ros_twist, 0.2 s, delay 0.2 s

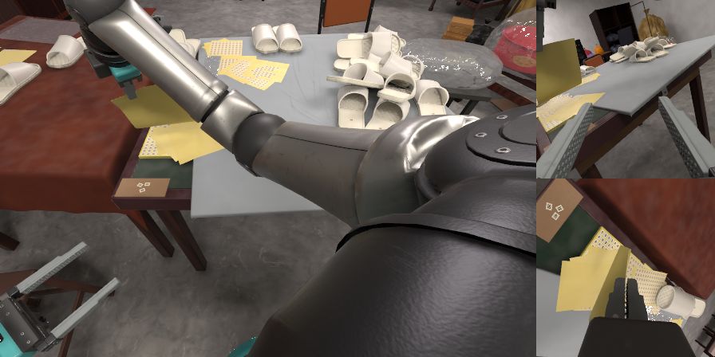R 604 -137 231, 56 -4 -83, 83 -6 56, 1. L 363 75 108, 17 -98 -4, -96 -16 -23, 76. Camera 67 -49 531, 47 -40 -79, -66 -76 0

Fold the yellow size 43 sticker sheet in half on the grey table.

right_twist: {linear: {x: -0.207, y: -0.007, z: 0.047}, angular: {x: 0.00, y: 0.14, z: 0.21}}
right_gripper: {position: 0.000}
left_twist: {linear: {x: 0.070, y: -0.126, z: 0.112}, angular: {x: -0.04, y: -0.07, z: -0.05}}
left_gripper: {position: 0.073}
